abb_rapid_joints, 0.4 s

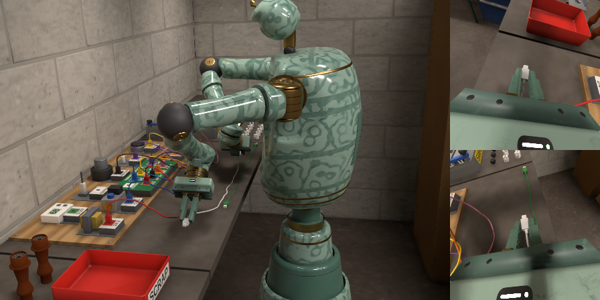R joints 103 5 -137 124 134 -118 67, 268 -229 56, -1 -81 -59, -100 1 -1, 15. L joints 98 42 -134 128 120 -143 60, 312 368 56, 1 81 -59, 100 -1 1, 15. Torso joints 362. Base. Camera -58 1532 641, 20 -93 -31, -98 -20 -4
T_ROB_R: MoveAbsJ [102.7,4.6,-136.7,124.4,134.4,-117.8,66.8], vmax, fine, tool0;
T_ROB_R: g_MoveTo 14.7;
T_ROB_L: MoveAbsJ [97.8,41.9,-134.3,128.4,120.4,-142.7,60.1], vmax, fine, tool0;
T_ROB_L: g_MoveTo 14.8;
Set_torso [362.0];
Set_base [0.0,0.0,0.0];

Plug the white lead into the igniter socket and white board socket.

T_ROB_R: MoveAbsJ [114.2,17.2,-120.9,127.3,139.0,-117.9,54.1], vmax, fine, tool0;
T_ROB_R: g_MoveTo 0.0;
T_ROB_L: MoveAbsJ [106.1,51.4,-115.7,127.1,127.6,-139.6,38.7], vmax, fine, tool0;
T_ROB_L: g_MoveTo 0.0;
Set_torso [359.6];
Set_base [-0.1,0.0,0.0];
